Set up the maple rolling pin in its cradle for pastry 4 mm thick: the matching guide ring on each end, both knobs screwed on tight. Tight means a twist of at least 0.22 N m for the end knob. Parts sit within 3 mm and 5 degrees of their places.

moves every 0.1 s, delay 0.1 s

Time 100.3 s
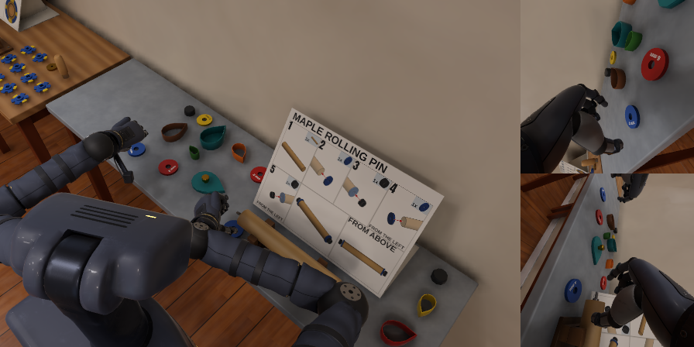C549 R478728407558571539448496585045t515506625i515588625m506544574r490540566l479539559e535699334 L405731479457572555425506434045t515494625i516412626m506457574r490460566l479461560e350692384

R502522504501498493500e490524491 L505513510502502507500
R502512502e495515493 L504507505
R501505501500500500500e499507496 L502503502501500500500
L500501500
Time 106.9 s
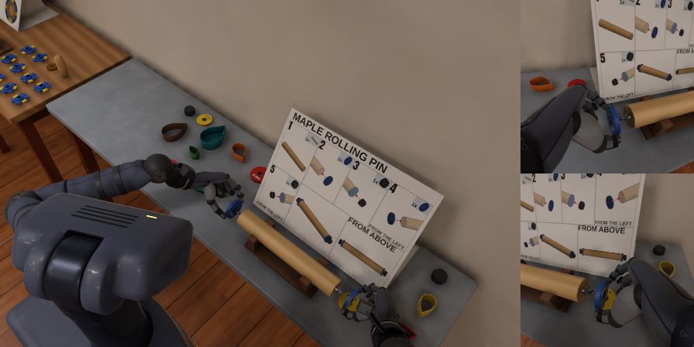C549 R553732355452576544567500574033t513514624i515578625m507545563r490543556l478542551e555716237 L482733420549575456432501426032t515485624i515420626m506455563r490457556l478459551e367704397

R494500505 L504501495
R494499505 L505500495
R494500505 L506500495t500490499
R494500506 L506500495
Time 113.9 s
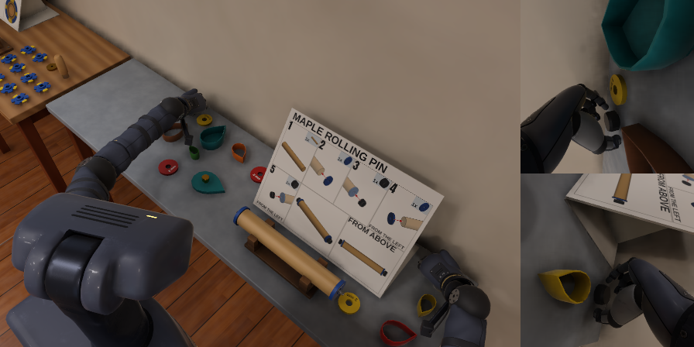C549 R611743375551580532446500584034t515513624i515580625m507544575r490540566l479539559e569708270 L442743529462569561415500447034t515487624i515420625m506456575r490460566l478461559e402699419

hold
L500500500
Rt500505500i500496500 Lt500495500i500504500
Ri500495500 Lt500494500i500505500
Rt500505500 Li500505500
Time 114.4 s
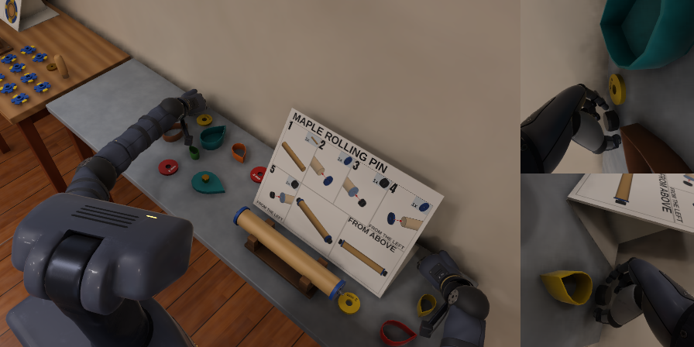C549 R611743375551580533446500584030t515516624i515577625m507544575r490540566l479539559e569709270 L442743529462569561415500447029t515484624i515423625m506456575r490460566l478461559e402699419

Rt500504500i500495500 Lt500496500i500505500
Rt500504500i500495500 Lt500496500i500505500
Ri500495500 Lt500496500i500505500
Rt500504500i500495500 Lt500496500i500505500
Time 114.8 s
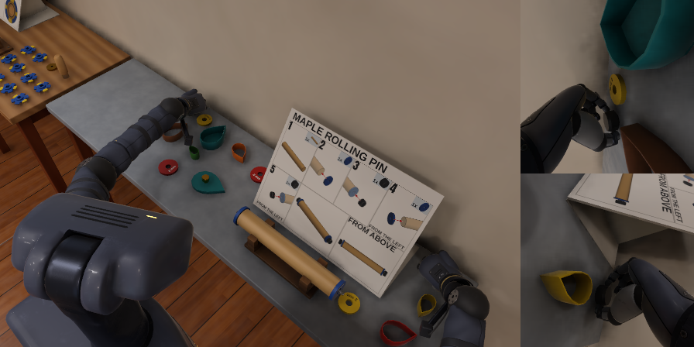C549 R611743375551580533446500584023t515520624i515572625m507544575r490540566l479539559e569709270 L442743529462569561415500447022t515479624i515428625m506456575r490460566l478461559e402699419

Rt500504500i500495500 Lt500501500i500505500
Rt500501500i500499500 Lt500493499i500507499m500500499
Rt501508498i501492498m500500498r500500499l500500499 Lt501485496i502514496m500500497r500500497l501500497
Rt501516496i502484495m500500497r500500497l500500497 Lt502476494i503519494
Rt502521495i503479494m500500497 Lt502478494m500500497r500500497
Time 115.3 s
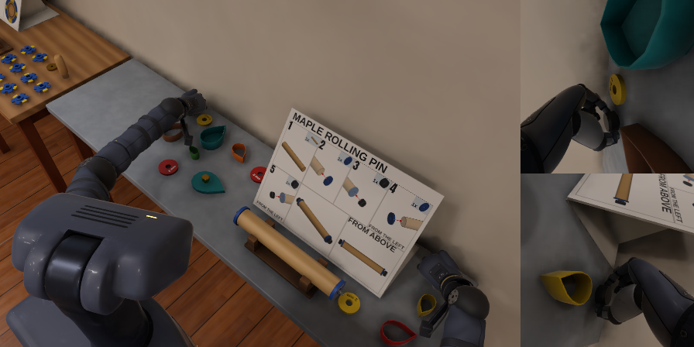C549 R611743375551580533446500584020t515522624i515570625m507544574r490540565l479539559e569709270 L442743529462569561415500447019t515478624i515431625m506456573r490460564l479461558e402699419

Rm500500497r500500497l501501497 L500499499t502478494i502520494m500500497r500500497l501500498
R500497499500501501500t501521494i502480494m500500497r500500497l501501498 L500494499m500500497l501500498
R499494499501503503500i502480494m500500497l501501498 L500488498m500500497r500500497l500500498
R497488498503505506500m500500497r500500497l500500498 L502478493498499499500m500500497r500500497l500500498
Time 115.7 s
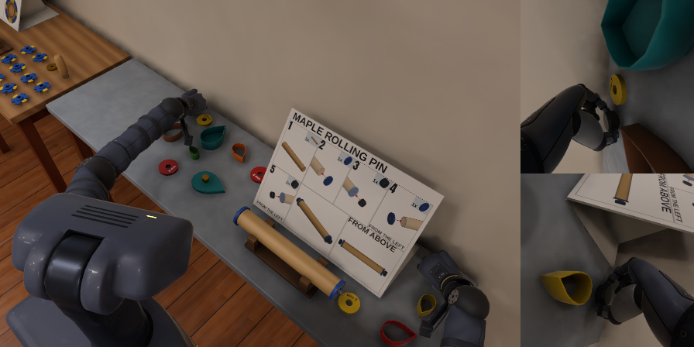C549 R611742375550580532447499585019t515523624i515569625m507544570r490540562l479540555e569708269 L442742529462569561415500447019t515477624i515431625m506456569r490460561l479461555e401698419

R495485497504507510500 L506470485495497499500
R493481494505510514500m500500497r500501497l500500498 L510465473490494498500m500500497r500499497l500499498
R491478491506513517500 L514467462484491496500
R488478488507514519500t502520495m500500497r500501498l500501498 L516473454479487495500m500500497l500499498
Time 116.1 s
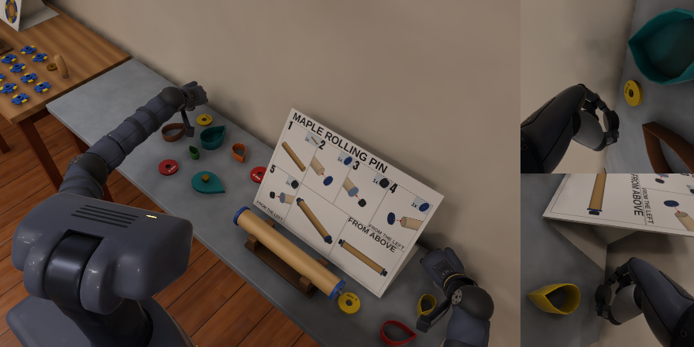C549 R608735374540586532460485590019t515523624i515569625m507544566r490541559l479540553e569708265 L445729520460576551419496442019t515477624i515431625m506456566r490459558l479460553e396694419

R486480485507514520500 L518480450475485495500
R484484483507514521500m500501498r499501498 L520486448473485495500m500499498r499499499l500499499e515491507
R482487482508513522500 L521491447472485494500
R479491482508513523500 L520495447472484494500
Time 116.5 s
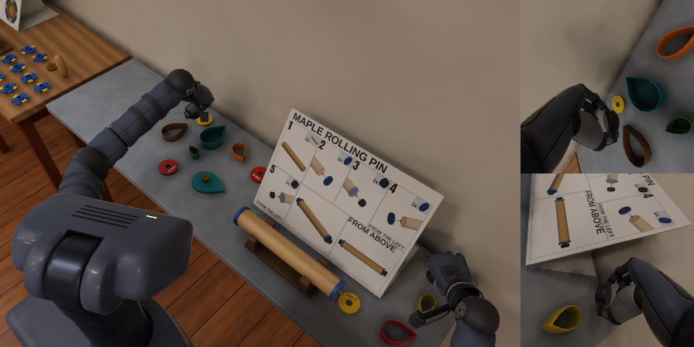C549 R601728367520592535487467593019t515523624i515569625m507544564r490542557l478541552e567709255 L453722497460591512431479430019t515477624i515431625m506456563r490459556l478459551e401691422

R477494481507512523500 L519498447472484495500r500498499
R475497481507512523500 L519501447473484495500
R472500482507511524500 L519503447473484494500
R470503483507510524500 L519506446472485494500e501505498
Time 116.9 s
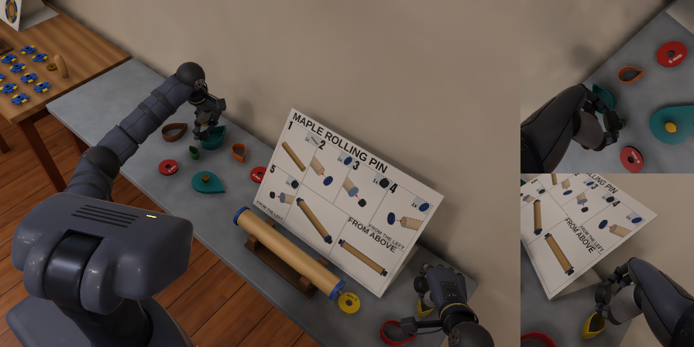C549 R589725359495590544518457589019t515523624i515569625m507545563r490542556l478541551e561711242 L461722472471590467445456429019t515477624i515431625m506455563r490457556l478459551e406695421

R467505485507510524500e482505472 L519508446472485494500e491497500
R464507488507509524500 L518510447473484494500e484496499
R462509491507508524500 L519512447473484494500e486505495
R462512495506507524500 L519515447473485494500e490516491
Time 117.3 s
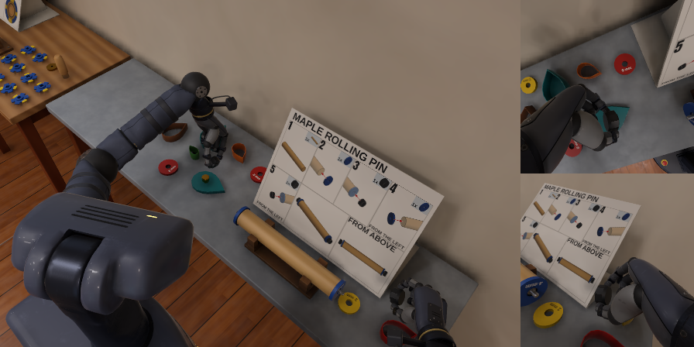C549 R574727354472578556545460580019t515523624i515569625m507545563r490542556l478541551e552715231 L470724448489571431456434439019t515477624i515431625m506455563r490457556l478459551e401695420

R463513498505506522500 L519517450475486495500
R468511500504504518500 L518517457480488496500
R474508502503503514500 L515515466486491497500
R482506502502502509500 L511512477492495498500
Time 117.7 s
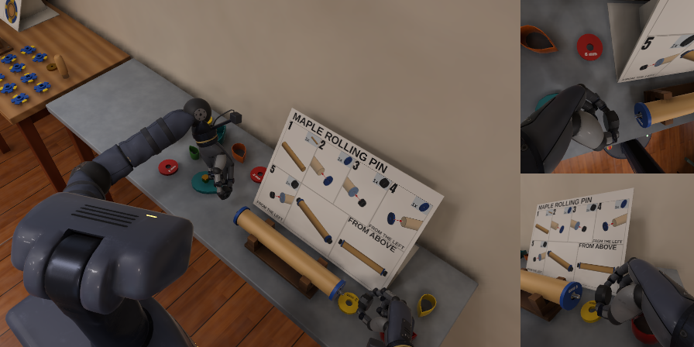C549 R558731353455563564562470573019t515523624i515569625m507545563r490542556l478541551e542722229 L478730427508546412461420455019t515477624i515431625m506455563r490457556l478459551e397704415

R489504501501501505500 L507509488
R495502501501500503500 L504505495
hold
hold
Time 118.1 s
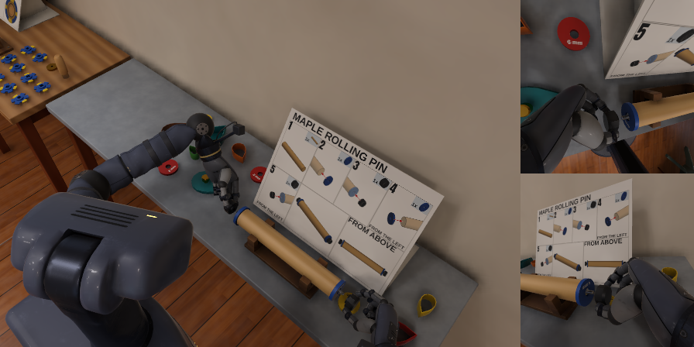C549 R554733354452558566565474571019t515523624i515569625m507545563r490542556l478541551e539724229 L481733422511542410461418457019t515477624i515431625m506455563r490457556l478459551e397706414

hold
Rt502526492i504475491m500500499r500501500l500501499 L500500500499500500500t502473492i504525492
R500499501t502527492i504473491 L501500499t502472491i504527491
R499499502499501499500t502528491i504472490 L502500498500500499500
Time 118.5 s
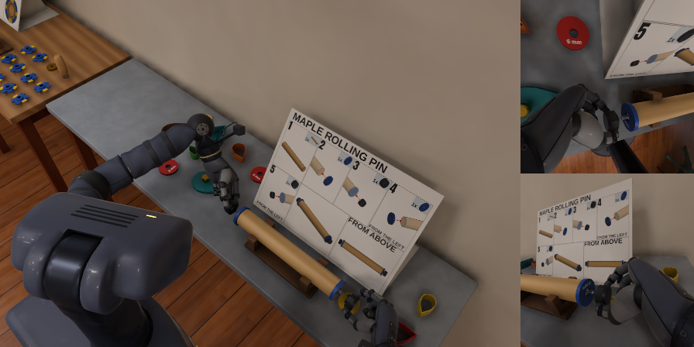C549 R554733354452558566565474571019t515523624i516569625m507545563r490542556l478542551e539724229 L481733422511541409461418458019t515477624i514431625m506455563r490457556l478459551e398706414

R497500503 L502501497
R496500504 L502500497
R496500504 L504500496
R496500504 L505500496
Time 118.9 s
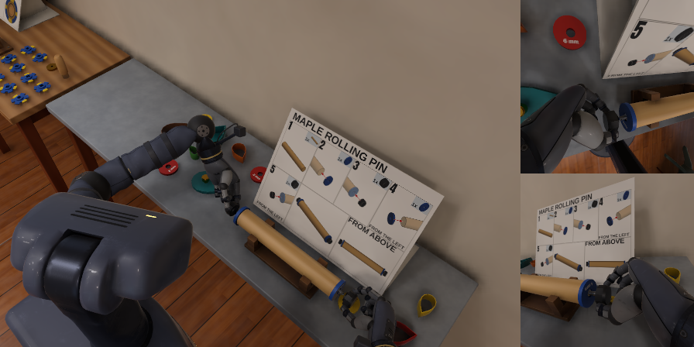C549 R553733356453559566566474571019t514523624i517568625m507545562r490543556l478542551e538726231 L482733421511541410461418458019t515477624i514431625m506455563r490457556l478459551e398706414

R496500503 L504500496
R496500503 L503499497
R496500503t504528491 L503500497
L502500498
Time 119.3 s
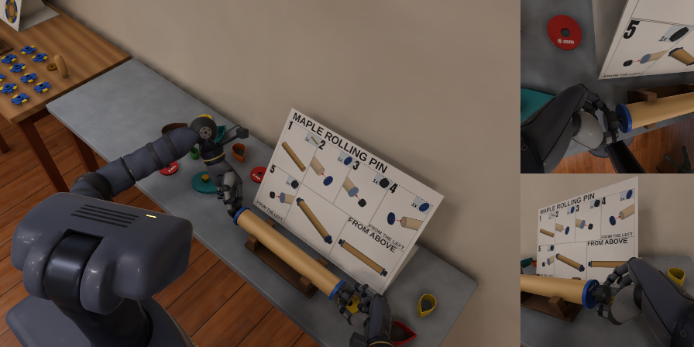C549 R551733357453559566566474571019t514523624i517569625m507545562r490543556l478542551e537727232 L484733419511541410460418458018t514477624i514431625m506455563r490457556l478459551e399707414

R499500501 L501500499
R500500501496500504500 L501499499504500497500
R500499501491500509500 L500498499508500492500
R501499503483500515500 L498498499515500485500
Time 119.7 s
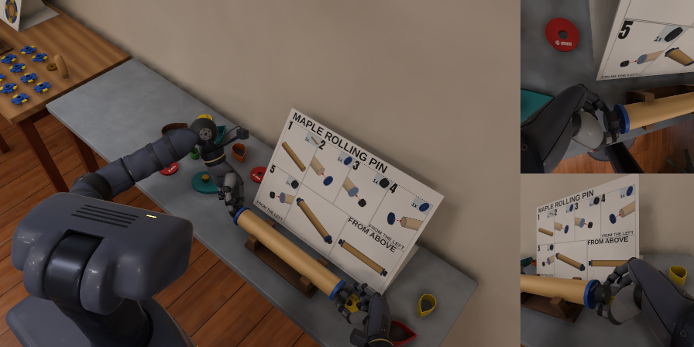C549 R551733357449560562567483572019t515523624i517568625m507545562r490543556l478542551e539728234 L485733419514546412456423453019t515477624i514431625m506455563r490457556l478459551e396707413

R502500504476500521500 L498498498522500479500
R502500504472499525500t504529491i502473490 L498497497526500476500
R502501503471499527500 L498498496527500475500
R503502503470500527500 L498498496527500475500
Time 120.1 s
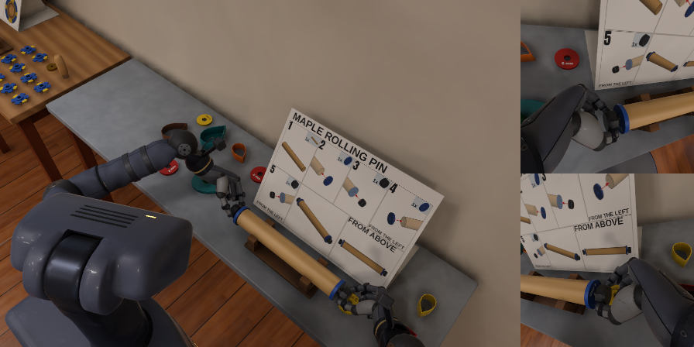C549 R551733358428557539564534569019t515523624i515568625m507545562r490543556l478542551e551724248 L484733419533567433437463432019t515477624i514431625m506455563r490457556l478459551e379706405

R503502503470500527500 L497499495527500475500
R503503503471499526500 L497499495526500475500
R502503502473499523500 L497500495524500476500
R501502501480500517500 L498500496518500482500
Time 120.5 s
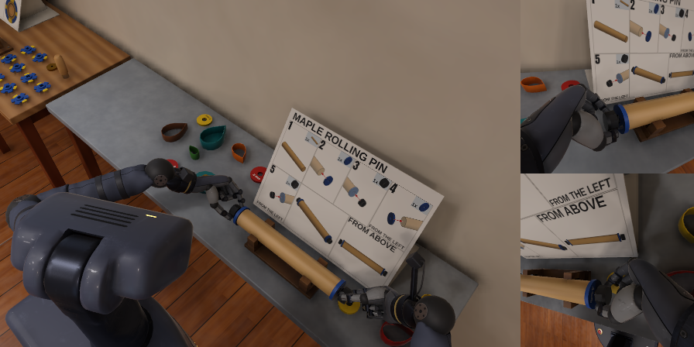C549 R551733358409537518541580544019t515523624i515568625m507545562r490543556l478542551e560719265 L484733418558571461432515428019t515477624i514431625m506455563r490457556l478459551e364707392

R501501500487500511500 L499500498512499489500
R500500500494500505500 L500500499506500494500
R500500500498500501500
L500500500500500500500
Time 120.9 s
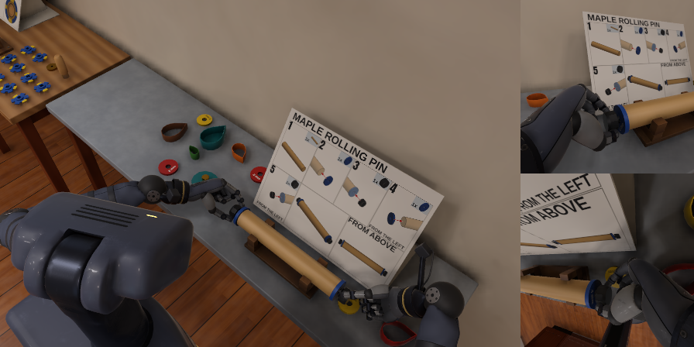C549 R551733358405529514532589534019t515523624i514569625m507545562r490543556l478542551e561718270 L484733418566568469435531430019t515477624i514431625m506455563r490457556l478459551e362708388

hold
hold
Rt503522494i504479494 L500500500499500500500t502479494i504521493
R499500500502500499500t501507499i501493499 L500499500498500501500t500493499i501507499
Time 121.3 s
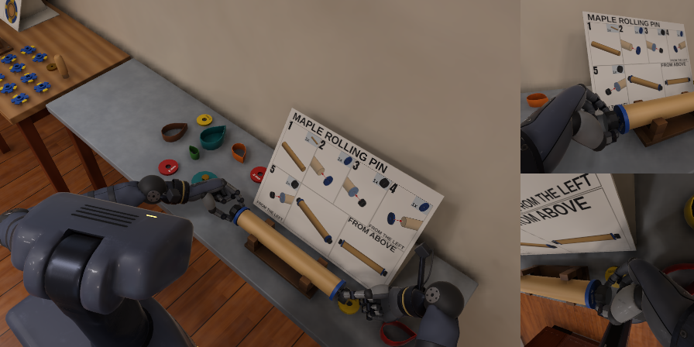C549 R551733358405529514532589534019t515523624i515569625m507545562r490543556l478542551e561718270 L484733418566568468435530430019t515477624i514431625m506455563r490457556l478459551e362708388

R499499500505500496500t500499500i500501500 L500499500495500504500t500501500i500499500
R499498500508499491500t500498500i500502500 L501499501492500508500t500502500i499498500
R499498499514498485500t500497500i500503500 L502500502485500514500t501502500i500496500
R498497498521498479500t500496500i500503500 L503500503478500520500t501503500i500496500
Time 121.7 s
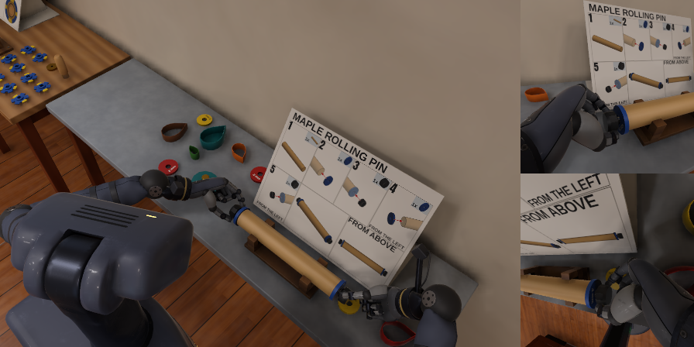C549 R551733358410539517542578545023t515521624i515572625m507545562r490543556l478542551e560719265 L484733418557571459433512427023t514479624i514428625m506455563r490457556l478459551e365707393

R498497498524498475500t500495500i500505500m500499505r500499502l500498504 L503500504474500523500t501505500i501494500m500501505r500502504l500500503
R498497497525499474500m500499506r500498506l500499503 L502501504473500524500t500504500i500496500m500501506l500501503
R498498497525499474500t500498500m500501507r500499505l501498506 L502502504473500525500t500502500m500500506r500502507l501502506
R497498497525499474500m499500506r500499503e476511465 L502502504474500525500m500500506
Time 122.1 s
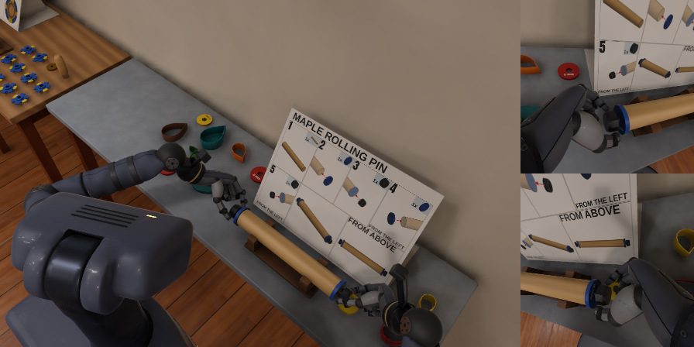C549 R551733358429562534564536568029t515516624i515577625m507544568r490541561l478540554e555722250 L485733419533564431438460433029t515484624i514423625m506456568r490459560l478460555e379705406

R497498497525499474500m499500505r500500502l500500503 L502502504474500525500m500500506l500500503
R496499496525499474500m500499504r500500502l500500502 L502503503474501525500r500500502l500500502
R496500496524500474500m500500502r500500502l500500502 L502503502474501524500i501500500r500500502l500500502
R497501497523501476500t500501500r500500502 L502503501476500522500r500500502
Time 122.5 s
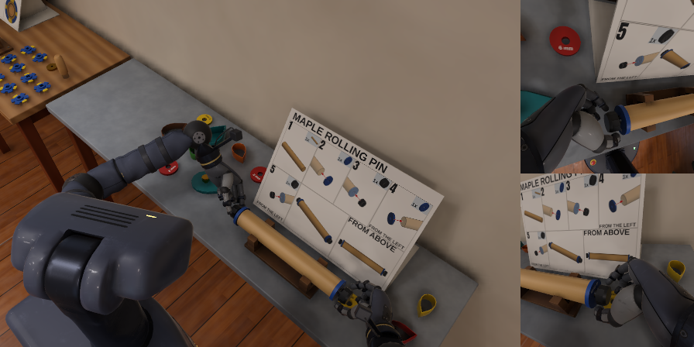C549 R551732357455569557566483573030t515516624i515577625m506544574r490541563l478540558e542726236 L485733419513540409460418458029t515484624i515423625m506456574r490459564l478461558e398706414

R498501498517501482500m500500501r500500502 L501503501482500517500
R499501499511501489500r500500502 L501502501489501511500r500501501e519495506
R499501500506500495500l501499501 L500501500495501505500
L500500500499500502500
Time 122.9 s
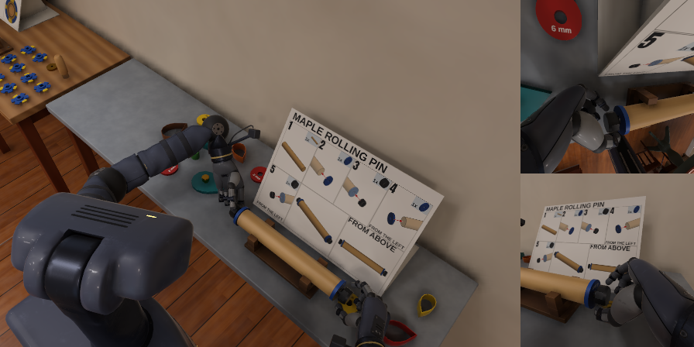C549 R550732357468564570561457567029t515517624i515577625m506544574r490541565l478540559e536727230 L485734419507524403476406475029t515484624i515423625m506456574r490460566l478461559e408705416

hold
hold
R500500500499500501500t500504500i500495500 L500500500501500499500t500496500i500504500
R501500500498500502500t500512500i500488500 Lt500488500i500512500
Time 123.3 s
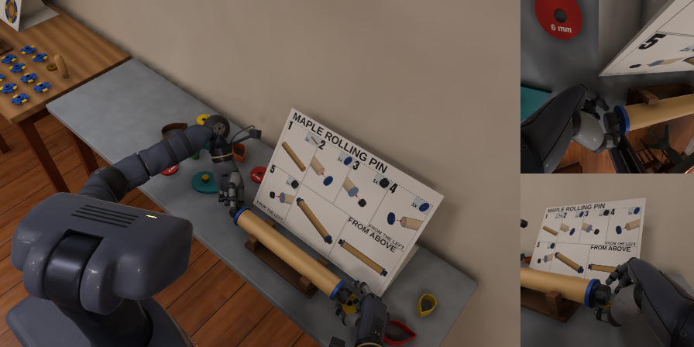C549 R550733357468564570561458567028t515517624i515576625m506544574r490541566l479539560e536727230 L485734419507525403476406474028t515483624i515424625m506456574r490460566l478461559e407705416

Ri500488500 L499499500501500499500t500488500
R500500501498501502500t500503499i501496499 L499499500502500498500t500497500i500502500
R500500501496501504500t501512497i502488496m500500498r500500498l500501498 L500500500504500496500t501490497i501509497m500500498r500499498l501500499
R501500501492500507500t503522493i504478492m500500497r500500497l501500497 L500499499507500493500t502479494i503520494m500500497r500500497l501500497
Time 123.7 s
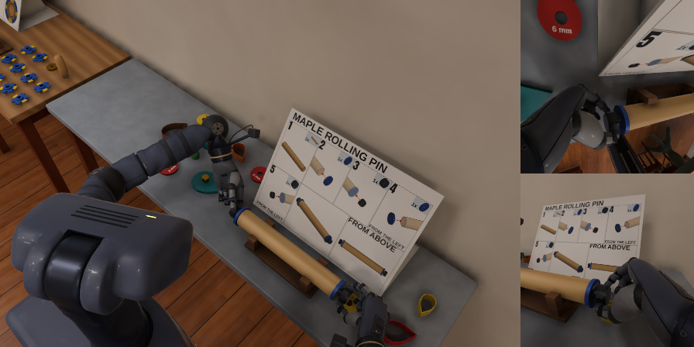C549 R551733357466566567563463568020t515522624i515570625m506544574r490541565l479539559e536728231 L485733419508528404473408471021t515479625i515430625m506456574r490460565l479461559e406705416

R501499502486499513500t503527492i504474491 L499498499513500488500t502473491i503524491
R502499503480500518500t503528491i504474491m500500497r500500497l501500497 L499497498518500484500i503523492m500500497r500500497
R502499504477500521500m500500497r500500497 L499497498520500482500t502471491i504526491m500500497r500500497l500500498
R502499504476500522500m500500497l500500498 L498497498521500480500m500500497l500500498
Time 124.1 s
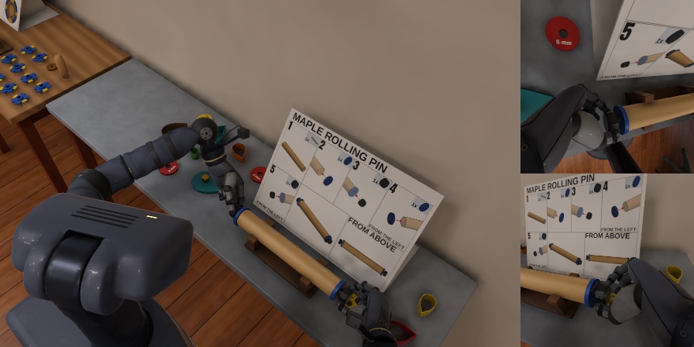C549 R551733358449570549568498573018t515523624i517569625m506544570r490540562l479539556e546726241 L485733419516547413455425451019t516477624i515431625m507456570r490460562l479460556e394705413

R502500504475499522500m500500497r500500497l500500498 L497497497522500479500t502471491m500500497r500500497l500499498
R502500504475499523500 L497497497522500479500m500500497l500499498
R502501504475500523500m500500497r500501497l500501498 L498498496521500480500
R502502504476500522500 L498499496521500480500m500500497r500499498l500499498
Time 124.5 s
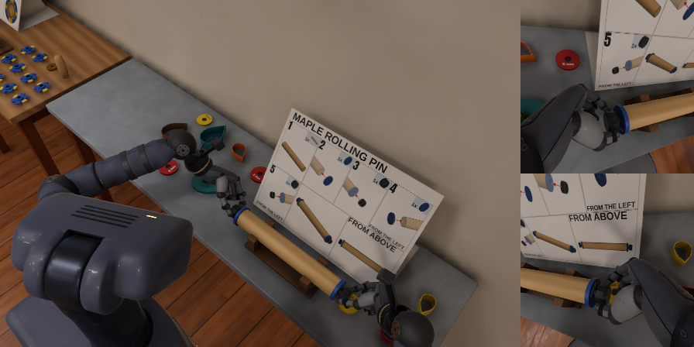C549 R551733358426562524560547565018t515524624i517569625m506544567r490540559l479540553e557722256 L484733419533566432438461432018t516477624i517431625m507456566r490460559l479459553e378703407

R502502504476499522500t504527491m500500497r500501498l500501498 L497499496522500479500
R502503503476499523500 L497500496522500479500
R501503503476499522500 L498500496520500480500m500499498r499499498l500499498
R500503503478499520500m500501498r499501499l500501499e511486529 L498500496519500482500
